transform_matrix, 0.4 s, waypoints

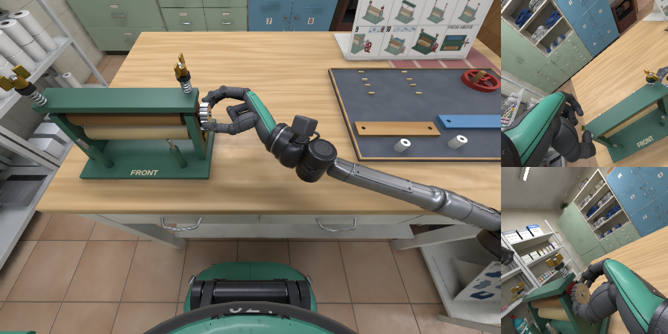R 458 78 117, 6 98 -16, 96 -2 27, 33, tips 16 19 124, 24 67 125, 6 68 124, -10 43 56, -22 42 51. L 420 305 280, 1 1 -100, -100 0 -1, 18, tips 17 -24 107, 17 -70 107, 6 -43 74, -10 -40 66, -21 -39 60. Base. Head 0 46. Camera 178 -4 381, 50 0 -86, 0 -100 0
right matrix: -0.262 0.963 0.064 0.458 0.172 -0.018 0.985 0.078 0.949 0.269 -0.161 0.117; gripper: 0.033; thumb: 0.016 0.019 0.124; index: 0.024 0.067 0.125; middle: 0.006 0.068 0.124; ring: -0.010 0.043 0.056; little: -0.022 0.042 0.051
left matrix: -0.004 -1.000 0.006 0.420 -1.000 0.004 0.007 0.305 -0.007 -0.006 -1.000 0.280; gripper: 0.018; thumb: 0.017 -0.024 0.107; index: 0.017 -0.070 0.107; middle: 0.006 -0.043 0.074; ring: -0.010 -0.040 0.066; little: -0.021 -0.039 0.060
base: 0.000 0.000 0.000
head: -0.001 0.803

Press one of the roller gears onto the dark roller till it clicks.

right matrix: -0.264 0.963 0.056 0.456 0.171 -0.010 0.985 0.081 0.949 0.270 -0.162 0.116; gripper: 0.019; thumb: 0.019 0.060 0.109; index: 0.021 0.047 0.118; middle: 0.005 0.050 0.117; ring: -0.011 0.043 0.056
left matrix: -0.004 -1.000 0.005 0.420 -1.000 0.004 0.003 0.308 -0.003 -0.005 -1.000 0.279; thumb: 0.016 -0.023 0.107; middle: 0.006 -0.043 0.073; ring: -0.010 -0.040 0.065
base: 0.000 0.001 0.002
